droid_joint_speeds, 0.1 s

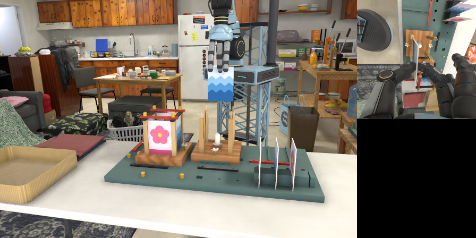R joints -4 13 26 117 -8 45 7, 561 263 398, 10 6 -99, 87 47 12, 0, tips 0 -11 175, 30 95 176, 0 8 177, -30 94 176. Torso joints 607. Base. Camera 1642 988 542, -71 -64 -27, -66 75 -3

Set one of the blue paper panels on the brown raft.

[-0.05, 0.04, -0.04, 0.05, -0.08, -0.07, 0.13, 1.00, 0.000, 0.000, 0.000, 0.000, 0.000, 0.000, 0.000, 0.000, 0.000, 0.000, 0.000, 0.000, 0.000, 0.000, 0.000, 0.00]
